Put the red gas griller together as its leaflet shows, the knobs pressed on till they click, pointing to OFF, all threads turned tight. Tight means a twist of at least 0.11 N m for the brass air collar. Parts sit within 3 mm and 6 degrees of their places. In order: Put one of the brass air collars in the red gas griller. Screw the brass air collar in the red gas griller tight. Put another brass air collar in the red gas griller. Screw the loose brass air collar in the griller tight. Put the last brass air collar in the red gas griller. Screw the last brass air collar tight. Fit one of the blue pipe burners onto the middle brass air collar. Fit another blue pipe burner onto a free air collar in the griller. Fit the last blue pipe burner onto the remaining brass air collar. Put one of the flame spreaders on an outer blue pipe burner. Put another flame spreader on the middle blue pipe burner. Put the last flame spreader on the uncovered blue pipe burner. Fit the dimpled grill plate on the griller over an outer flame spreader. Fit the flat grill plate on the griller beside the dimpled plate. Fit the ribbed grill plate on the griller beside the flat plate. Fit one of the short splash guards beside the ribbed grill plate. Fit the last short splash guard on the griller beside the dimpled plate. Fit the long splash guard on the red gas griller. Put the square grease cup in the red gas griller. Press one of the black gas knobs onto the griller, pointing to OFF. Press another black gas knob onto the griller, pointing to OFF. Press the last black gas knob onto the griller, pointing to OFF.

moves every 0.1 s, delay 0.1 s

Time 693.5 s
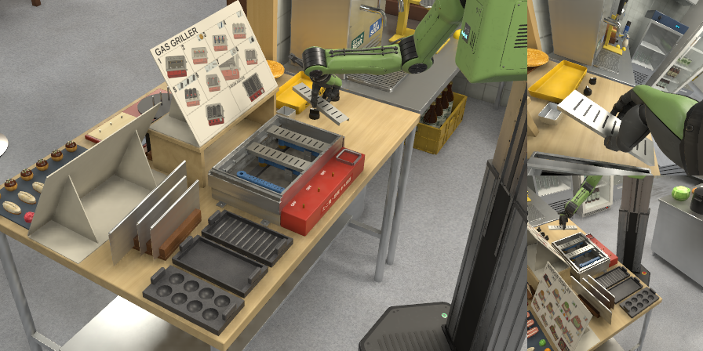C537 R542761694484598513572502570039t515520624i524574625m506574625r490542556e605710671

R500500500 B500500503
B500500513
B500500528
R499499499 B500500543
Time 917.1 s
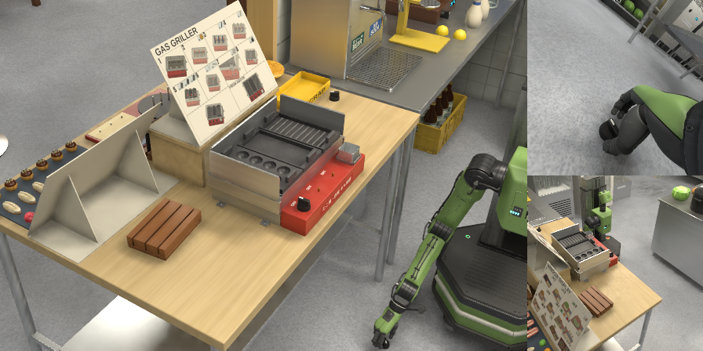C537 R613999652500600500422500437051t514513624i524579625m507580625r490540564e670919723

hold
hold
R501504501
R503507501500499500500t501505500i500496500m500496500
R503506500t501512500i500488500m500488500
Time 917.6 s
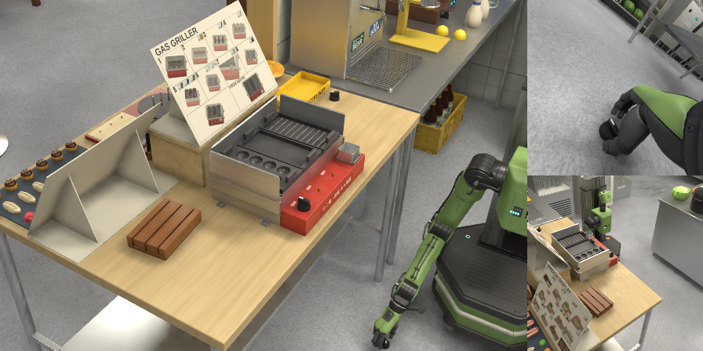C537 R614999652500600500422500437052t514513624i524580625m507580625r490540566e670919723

R501504500t500512500
Rt500511500i500490500m500489500
Rt500499500i500496500m500498500
Rt500503499i499499500m500498499
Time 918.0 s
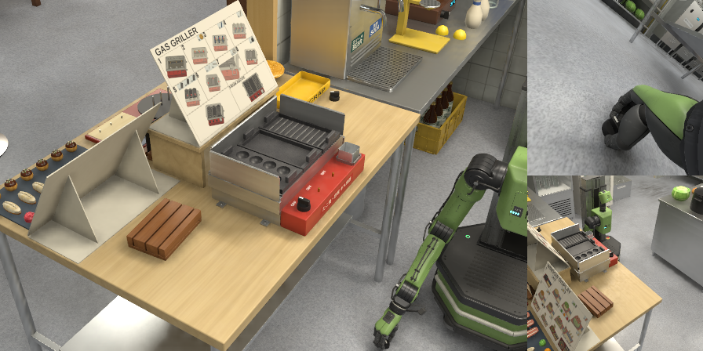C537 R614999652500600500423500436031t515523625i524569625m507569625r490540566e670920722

Rt501514496i499496498m499494497r500500498
Rt502524493i499492497m499491496r500500497
Rt502523493i499490497m499490496r500500497
R500498499t502523493i499489497m500488496r500500497
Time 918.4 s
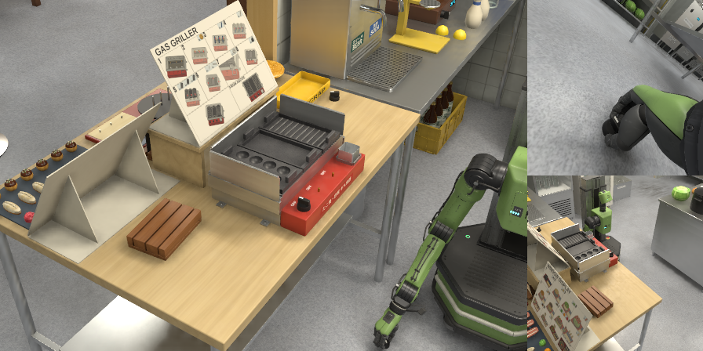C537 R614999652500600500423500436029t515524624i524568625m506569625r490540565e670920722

R500486499r500500497
R500473500500502500500t501522494i498489498r500500497
R500461500500503500500r500501497
R500456500500503500500
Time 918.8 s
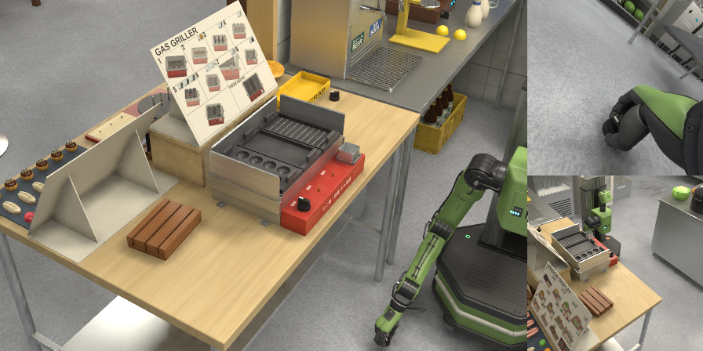C537 R614996652500600500422500437028t516525624i524567625m506568625r490540560e670919725

R500456499500503501500r500501497
R500463500500503500500
R501478500500502500500
Rr500501499
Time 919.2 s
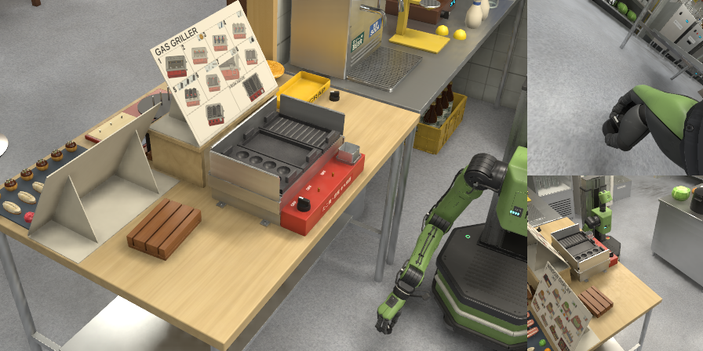C537 R614979652499600500419500441028t515525624i523567625m506568625r490542557e668917731

hold
hold
hold
hold
R500498500
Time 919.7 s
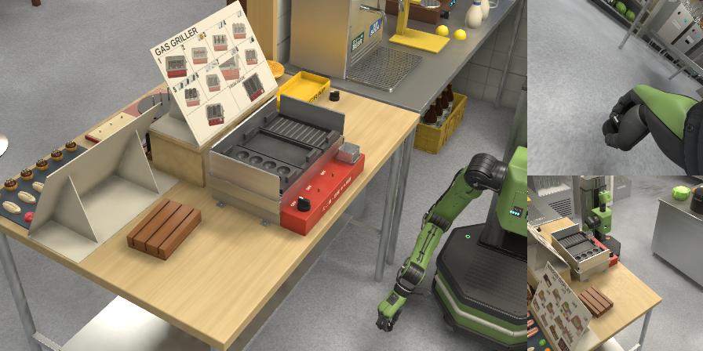C537 R614977652499600500419500442028t515525624i523567625m506568625r490543556e668916732

R500495500e500495499
R499492500e500491499
R499489500e500488499
R500486500e500486500
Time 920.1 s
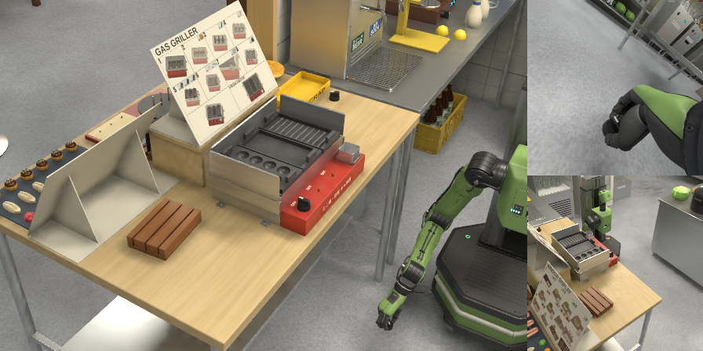C537 R614974652499600500419500442028t515525624i523567625m506568625r490543556e668914732

R500481500e500482500
R500479500e500479500
R500476500e500478500
R500474500e499478501
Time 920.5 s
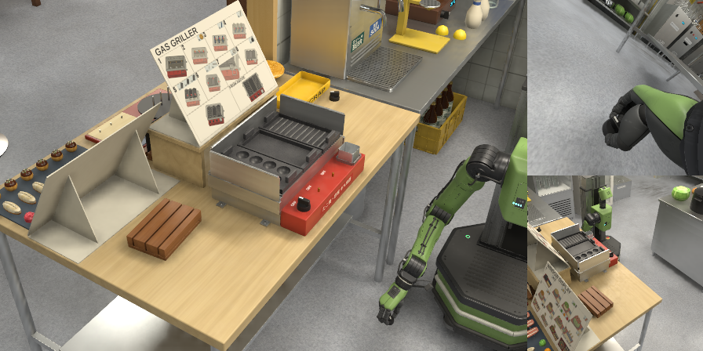C537 R614966652499600500419500442028t515525624i523567625m506568625r490543556e668907732

R500474500e499478501
R500476500e499478501
R500476500e500478500
R500477500e500478500
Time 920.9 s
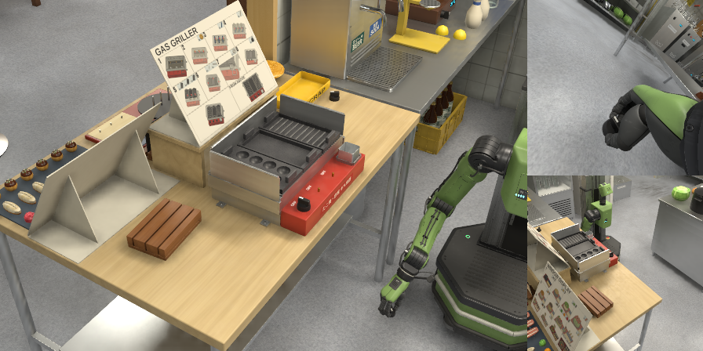C537 R614955652499600500419499442028t515525624i523567625m506568625r490543556e668898732

R500478500e500478500
R500479500e500478500
R500478500e500478500
R500477500e500478500
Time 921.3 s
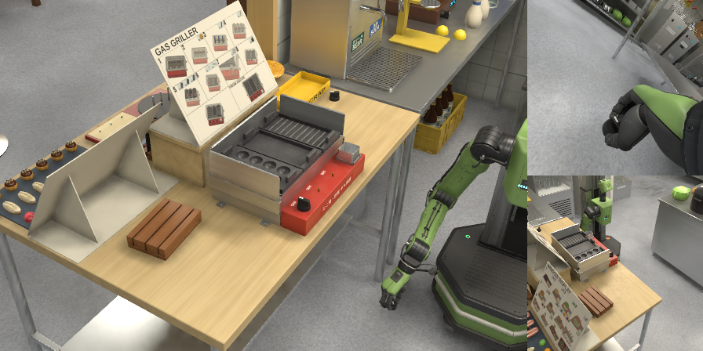C537 R614946652499600500419499442028t515525624i523567625m506568625r490543556e668888732

R500476500e499478500
R499478500e500478500
R499478500e500478500
R500477500e500478500
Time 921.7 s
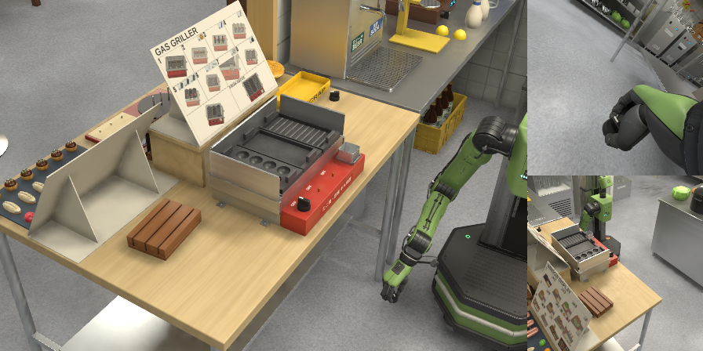C537 R614936652499600500419499442028t515525624i523567625m506568625r490543556e667878732

R500477500e500478500
R500477500e500478500
R500478500e500478500
R500477500e500478500
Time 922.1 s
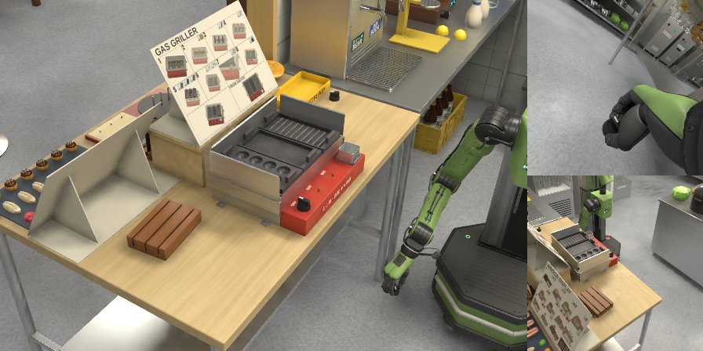C537 R614927652499600500419499442028t515525624i523567625m506568625r490543556e668869732

R500478500e500478500
R500477500e500478500
R500476500e500478500
R500478500e500478500
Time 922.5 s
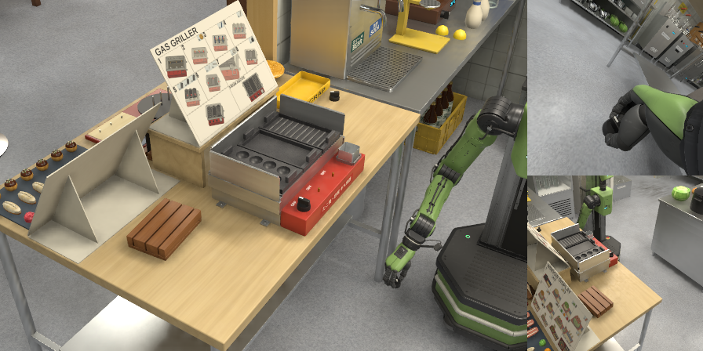C537 R614917652499600500419499442028t515525624i523567625m506568625r490543556e668859732

R500478501e500478500
R500477500e500478500
R500477500e500478500
R500478500e500478500
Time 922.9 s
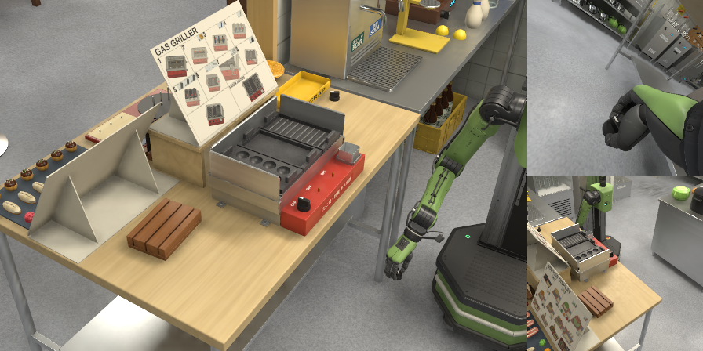C537 R614908652499600500419499442028t515525624i523567625m506568625r490543556e668850732

R500477500e500478500
R500477500t500522494i499489497r500501500e500478500
R500477500e500478500
R500478500e500478500
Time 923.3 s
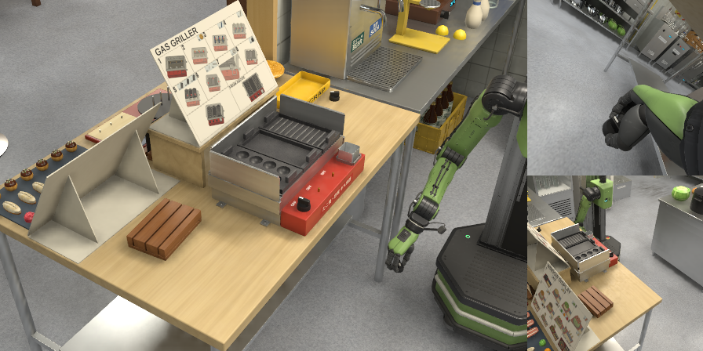C537 R614898652499600500419499442028t514525624i524567625m506568625r490543556e668840732

R500477500e500478500
R500477500e499478500
R499478500e500478500
R499478500t503523494e500478500
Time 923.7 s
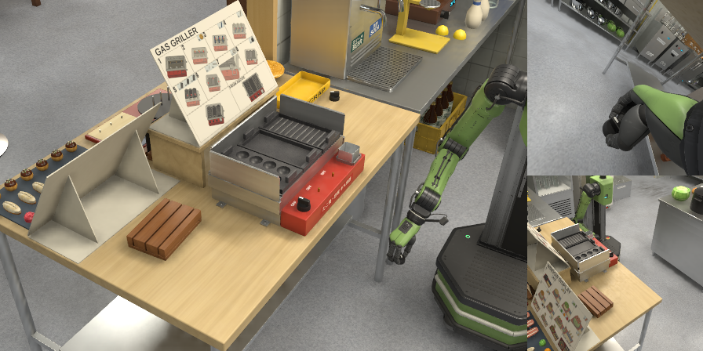C537 R614888652499600500419499442028t514524624i524566625m506568625r490543556e668831732

R500479500e500478500
R500480500e501479499
R500484500e501480499
R500487500e501485499
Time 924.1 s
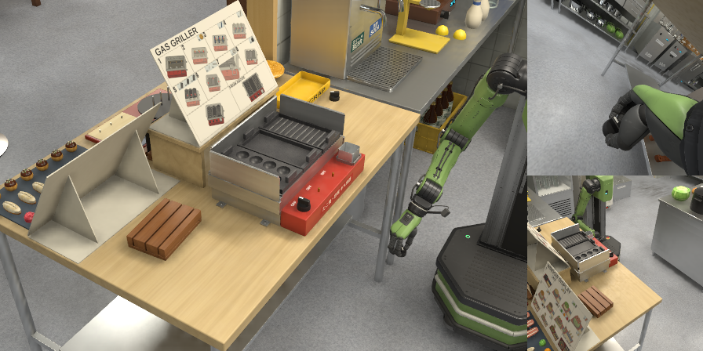C537 R614880652499600500419500442028t514525624i524566625m506568625r490543556e668821732

R500491500e500490500
R500494500e500495500
hold
hold
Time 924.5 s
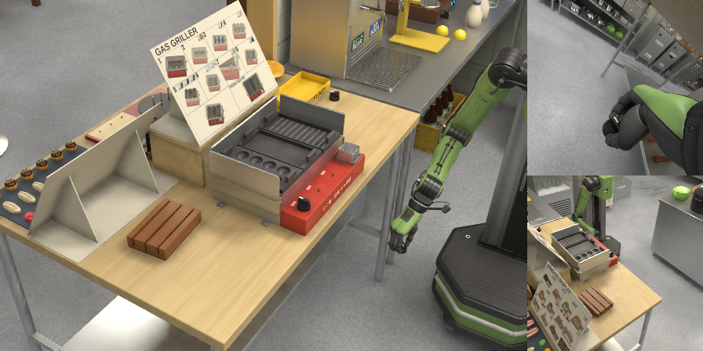C537 R614877652499600500419500442028t514525624i524566625m506568625r490543556e668816732

hold
R500498500
R500496500e500497500
R500493500t504523493e500493500
R500490500e500489500
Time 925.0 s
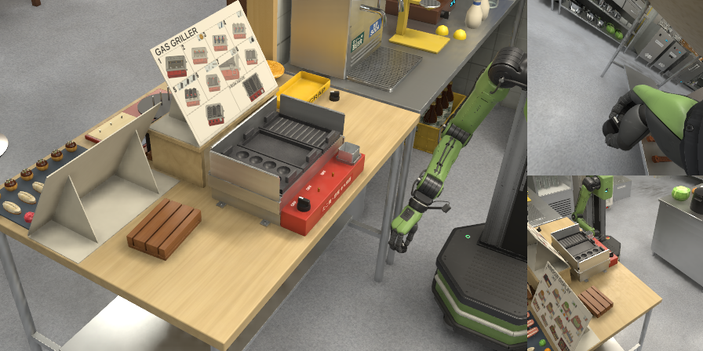C537 R614876652499600500419500442028t514524624i524566625m506568625r490543556e668816732

R500487500e500486500
R500483500e500483500
R500480500e500480500
R500477500e500478500
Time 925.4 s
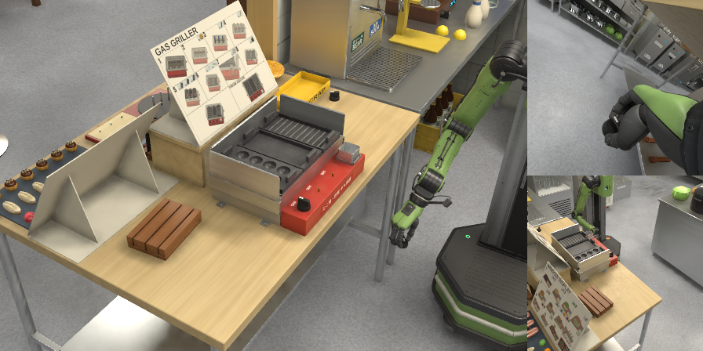C537 R614870652499600500419500442028t516525624i524567625m506568625r490543556e668810732

R500474500e499477501
R500471500e499477502
R500474500e499477501
R500476500e500477500
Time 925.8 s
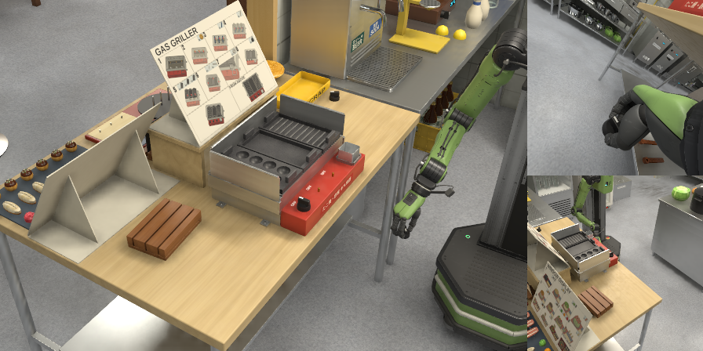C537 R614860652499600500419499442028t516525624i524567625m506568625r490543556e668801732

R500476500e500477500
R500475500e500477500
R500476500e500477500
R500477500e500478500
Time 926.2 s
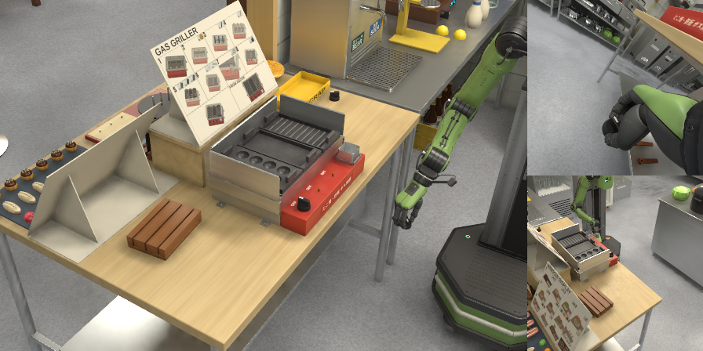C537 R614848652499600500419499442028t516525624i524567625m506568625r490543556e667791732

R500477500e500478500
R500477500e500478500
R500477500t501522493i498489496m500489497e500478500
R500478500e500478500
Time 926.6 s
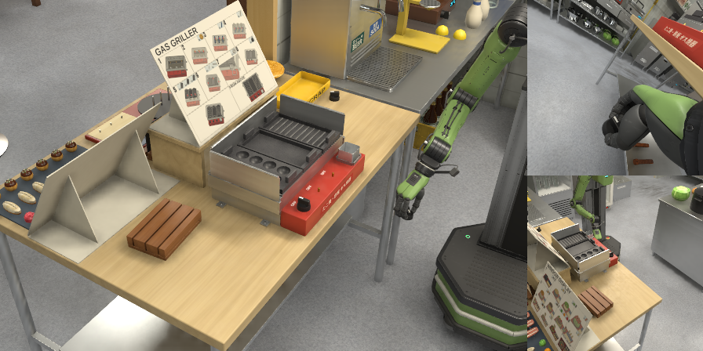C537 R614839652499600500419499442028t516525624i524567625m506568625r490543556e667781732

R500477500e500478500
R500478500e500478500
R500477500e500478500
R500478500e500478500
